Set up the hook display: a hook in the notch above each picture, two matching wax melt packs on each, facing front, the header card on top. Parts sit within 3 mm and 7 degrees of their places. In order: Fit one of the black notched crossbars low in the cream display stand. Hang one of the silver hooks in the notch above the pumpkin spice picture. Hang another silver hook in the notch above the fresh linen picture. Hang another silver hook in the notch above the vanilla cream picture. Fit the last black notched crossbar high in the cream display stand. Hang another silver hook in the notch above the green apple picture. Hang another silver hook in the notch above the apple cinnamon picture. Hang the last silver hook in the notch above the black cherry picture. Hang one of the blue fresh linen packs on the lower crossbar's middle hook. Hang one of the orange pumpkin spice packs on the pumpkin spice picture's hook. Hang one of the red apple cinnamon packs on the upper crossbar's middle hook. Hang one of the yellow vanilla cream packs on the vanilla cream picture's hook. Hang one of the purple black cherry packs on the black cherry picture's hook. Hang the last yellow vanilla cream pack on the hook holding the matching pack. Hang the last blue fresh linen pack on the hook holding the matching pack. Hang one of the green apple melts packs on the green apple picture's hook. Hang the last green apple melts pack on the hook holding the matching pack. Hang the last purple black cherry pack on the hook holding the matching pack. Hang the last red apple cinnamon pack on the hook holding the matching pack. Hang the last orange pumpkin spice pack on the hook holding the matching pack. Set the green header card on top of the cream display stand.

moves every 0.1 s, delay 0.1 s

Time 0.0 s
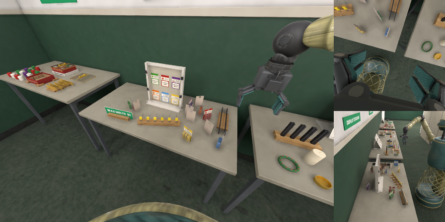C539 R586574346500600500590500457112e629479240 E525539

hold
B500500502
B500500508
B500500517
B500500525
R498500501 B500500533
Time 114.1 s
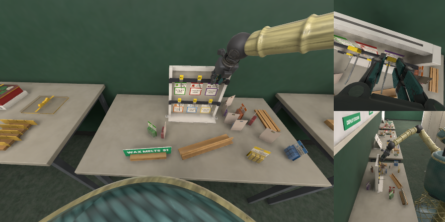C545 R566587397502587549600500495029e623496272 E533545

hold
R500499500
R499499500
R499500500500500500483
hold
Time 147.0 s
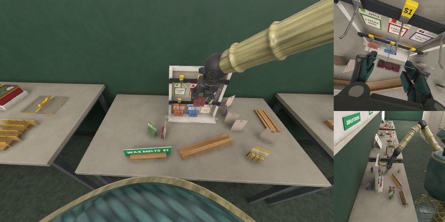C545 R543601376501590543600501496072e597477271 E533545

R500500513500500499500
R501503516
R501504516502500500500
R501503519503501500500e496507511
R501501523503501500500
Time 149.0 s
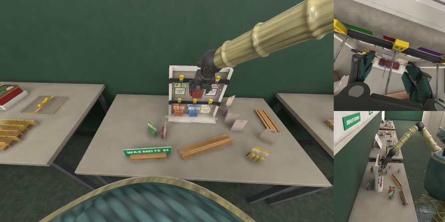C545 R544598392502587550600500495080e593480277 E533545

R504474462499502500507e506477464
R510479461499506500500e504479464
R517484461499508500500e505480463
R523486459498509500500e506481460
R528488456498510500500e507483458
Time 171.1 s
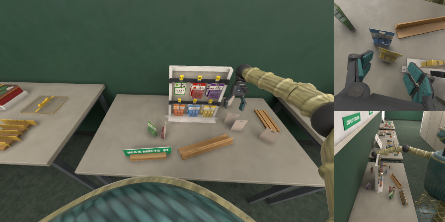C545 R611644400490589456403500523087e625569307 E533545

R500524486500502500500e514511490
R499525485e515513488
R498520488
R498512492500501500482
R500505497
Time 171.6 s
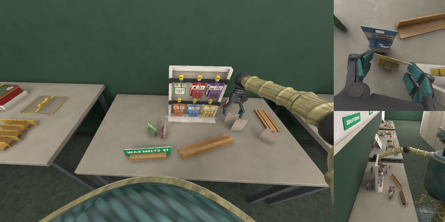C545 R610655393489589456403500525087e631574303 E533545

R501502499
hold
R500498499
R499490500
R499479501500502500500
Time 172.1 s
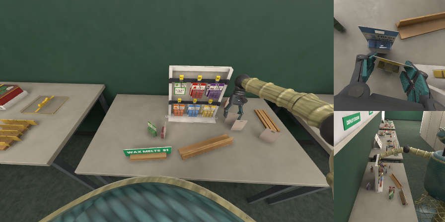C545 R610656392488589456403500526070e633573302 E533545

R497468505500507500500
R496462507500514500500e502487498
R493460506500522500500
R490461503499529501500
R487466496499531501500
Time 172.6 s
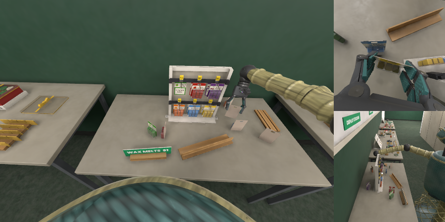C545 R608637395477589461414500550070e635565298 E533545

R485474489499532501500e527487471
R483483481499532501500e532490465
R482490475500532501500e535489458
R479496468500533501500e536489453
R478501463500532502500e535491449
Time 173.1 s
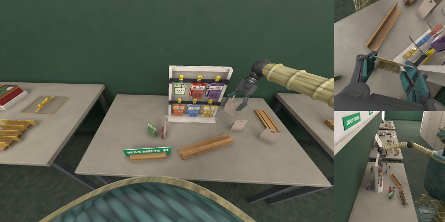C545 R600627387460589478453501588070e648558284 E533545

R478506460500532502500e531490449
R478510460500532502500e526489451
R478511464499532502500e520488457
R479510471499532501500e513484466
R481510479500532501500e506480476
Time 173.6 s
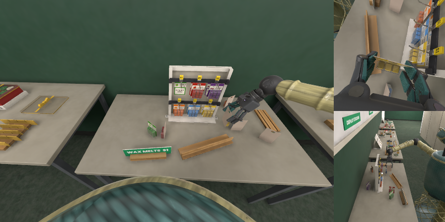C545 R588630368453588506513500599070e663552258 E533545

R482510485500531501500e500475485
R484509490500529501500e494471494
R486508495500527501500e488467503
R488506498500525501500e483464509
R490505501500522500500e479462514
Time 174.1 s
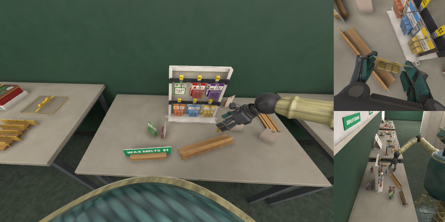C545 R578635360463587532565500576070e662537251 E533545

R491505502500521500500e471457520
R491505504500520500500e472465520
R491505506500520500500e487492516
R493505507500520500500e502517512
R493505508500522500500e506528514
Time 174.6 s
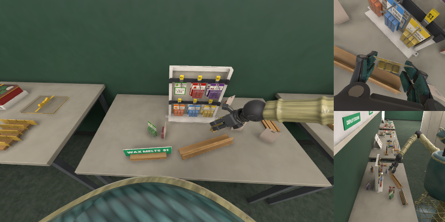C545 R573638362478587544589500545070e651521260 E533545

R491506511500526500500e499524521
R490506516501527500500e490516528
R492506520501522500500e486511529
R495505521500515500500e486508525
R498503518500507500500
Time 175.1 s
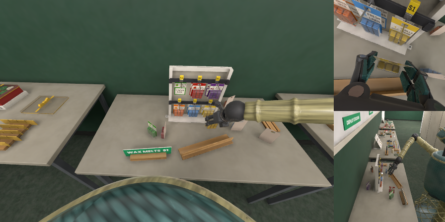C545 R569642369499587550600500502070e649531272 E533545

R499502512
R500500506
hold
hold
R501500506
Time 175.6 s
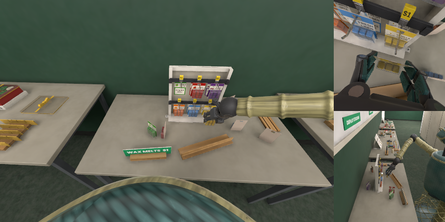C545 R568642375502587550600500495070e645533277 E533545

R502500513
R501502515501500500500
R501503515502500499500
R502503517504500499500
R501502518505500500500
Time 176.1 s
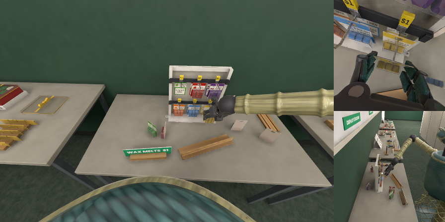C545 R569643381502586551600500495070e643534280 E533545

R500503514505500500500
R499504509
R499502504502500500500
hold
hold
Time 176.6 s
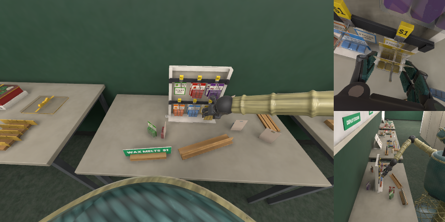C545 R569645388503582557600500495070e643538283 E533545

hold
R500500500500500500510
hold
hold
hold
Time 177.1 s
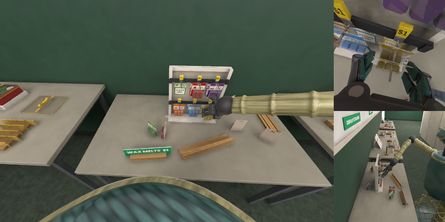C545 R569645388503582557600500495080e643538283 E533545

R499499499
R499491493e503496494
R499482485e506489487
R499476473500499500500e509482479
R499475464500496500507e512480472
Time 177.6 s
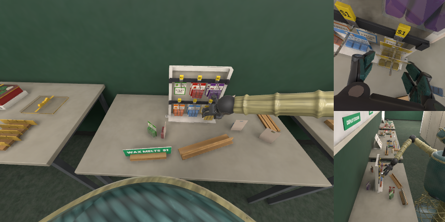C545 R569641385503582557600500495080e644535280 E533545

R500479467499487500500e515482467
R502485473498478500500
R504489480498474500500
R504490484499473500500e498468475
R504491487499476500500e486458484
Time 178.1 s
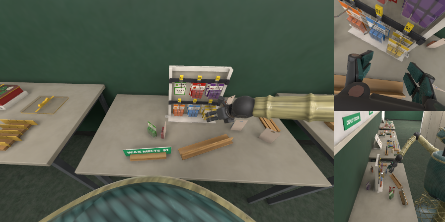C545 R570631368484583553596500529087e650521260 E533545

R506492491499480500500e486465489
R506493494499482500500e500490488
R506494495499483500500
R507495495499482500500
R508494496499479499500
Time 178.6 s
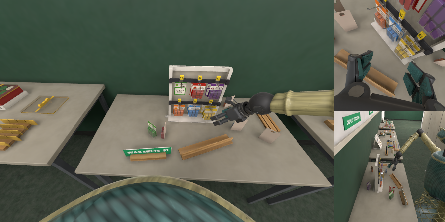C545 R573627363468584544581500559087e651516254 E533545

R508493497500477499500
R511493499500474500500
R515493501499471500500
R518493506499469499500e509536507
R521493510500468499500e503531515
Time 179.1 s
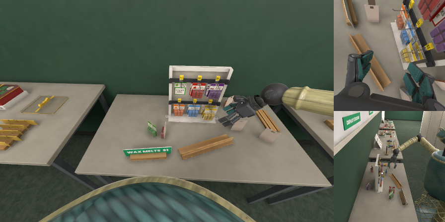C545 R580623362451585521540500592087e664543250 E533545

R525493515500468499500e496524524
R529494520500467498500e489516532
R529497524501467498500e484513538
R528500525501467497500e480512542
R526503523501467497500e477510543
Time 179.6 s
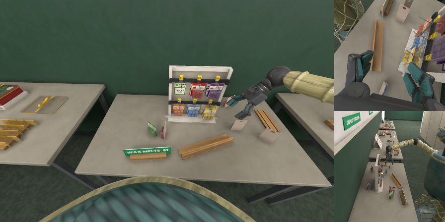C545 R594620371449586493485500599087e661552262 E533545

R524506522501467497500e475509541
R523509520501467497500
R521513517501467497500
R519517515502467497500
R518520513502467497500e477509528
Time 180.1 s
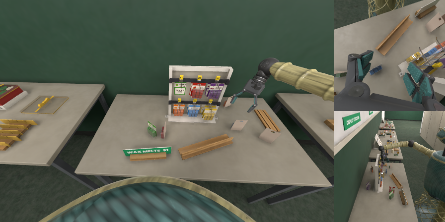C545 R609624382467587464425499566087e646558287 E533545

R516522511502467497500e480510523
R512525509502468497500e483510519
R509525506502473497500
R506524502501480498500
R504520499501487499500
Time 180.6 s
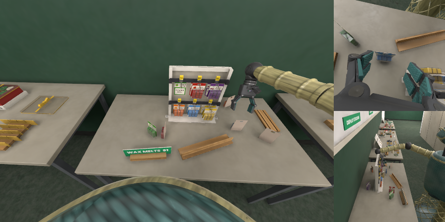C545 R616637386492589454401499516087e638564296 E533545

R502517496501494499500
R500510496501498499500
hold
R499500500
hold
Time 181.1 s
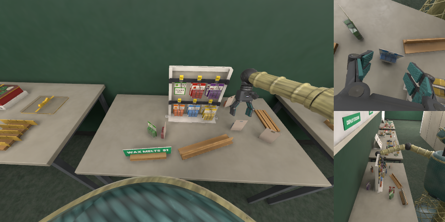C545 R617643385496589455400499507087e638565296 E533545

hold
R501508494
R501517489
R501524487e509511492
R499526487e509514492
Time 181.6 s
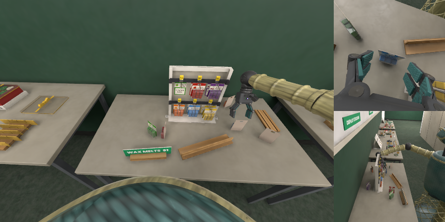C545 R617647383497589455400500507087e640566294 E533545

R498521489e507512494
R499512493500500499482
R500505496
hold
R501500500
